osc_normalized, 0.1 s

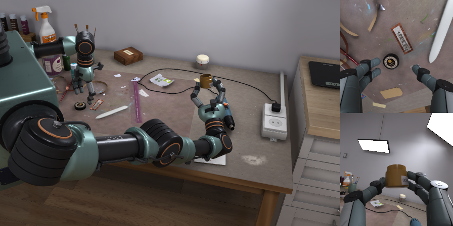R 701 88 977, 36 82 44, 87 -47 17, 36, tips 0 -27 145, 12 27 147, -12 26 147. L 377 456 823, -8 9 -99, 15 -98 -10, 64, tips 0 41 145, 12 -40 147, -12 -40 147. Camera -9 -773 1627, 45 69 -57, 85 -52 4

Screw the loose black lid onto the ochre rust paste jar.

[0.000, 0.000, 0.025, 0.000, 0.000, 0.000, 0.66, 0.000, 0.000, 0.000, 0.000, 0.000, 0.000, 0.000, 0.000, 0.000, 0.000, 0.000, 0.025, 0.000, 0.000, 0.000, -0.02, 0.000, 0.000, 0.000, 0.000, 0.000, 0.000, 0.000, 0.000, 0.000]
